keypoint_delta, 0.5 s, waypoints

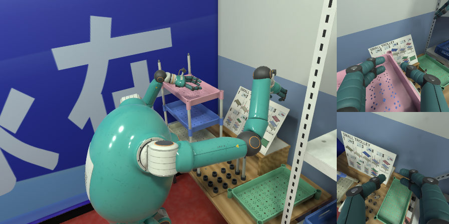R 465 536 1048, 49 71 51, 78 -11 -61, 31, tips 0 -25 145, 12 23 146, -12 24 147. L 125 551 1313, 93 36 8, 0 20 -98, 33, tips 0 26 145, 12 -25 146, -12 -25 146. Base. Camera 1660, -5 48 88, 99 10 0

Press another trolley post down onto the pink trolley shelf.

R500501500497500502504499497t500500500i500500499m500500500 L581566375457535428501531428t500500500i500501500m500500500 B500500500
